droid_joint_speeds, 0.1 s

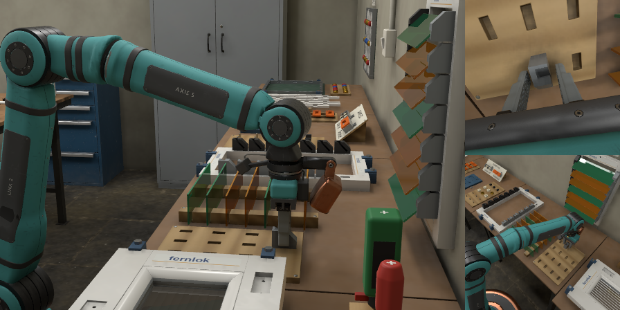R joints 28 8 99 0 73 -10, 651 -309 35, 0 0 -100, 30 95 0, 38. Base. Camera 393 -1343 483, 14 96 -26, 99 -15 -1

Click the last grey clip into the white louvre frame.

[0.01, 0.01, -0.02, 0.00, 0.03, -0.01, 1.00, 0.000, 0.000, 0.00]
